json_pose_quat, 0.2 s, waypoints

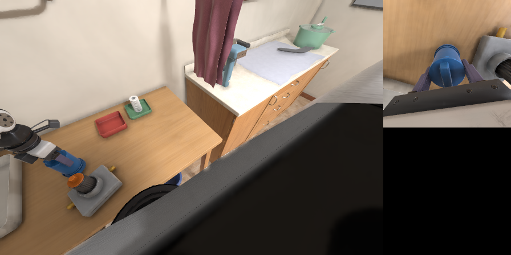R 670 285 94, -1 0 -100, -71 -70 1, 69. Base. Camera 234 -39 560, 53 -32 -79, -52 -85 0
{"arm": {"position": [0.670, 0.285, 0.094], "rotation": [0.003, 0.922, -0.386, -0.004], "gripper": 0.069}, "base": [0.000, 0.000, 0.000]}

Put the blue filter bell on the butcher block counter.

{"arm": {"position": [0.670, 0.285, 0.082], "gripper": 0.060}}
